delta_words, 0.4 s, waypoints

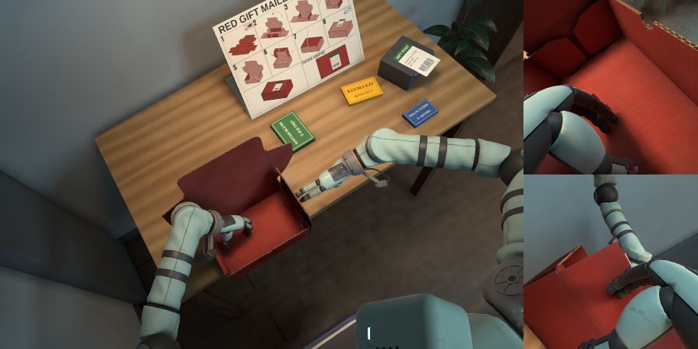R 19 919 371, -56 83 -6, -71 -51 -48, 62, tips 12 3 104, 18 75 105, 3 80 105. L -185 1011 286, -3 97 -22, -80 -16 -58, 43, tips 12 -11 104, 18 -68 105, 4 -65 105. Base. Camera 1811, -11 90 42, 99 12 0

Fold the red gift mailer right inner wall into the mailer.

R left 48 down 14 near 15 tipnear 11 ccw 3 tipright 2 open 1t500498500i500501500m500499501 L left 1 down 10 near 1 tipnear 1 open 12t500499500i500500500m498476502 B500500500
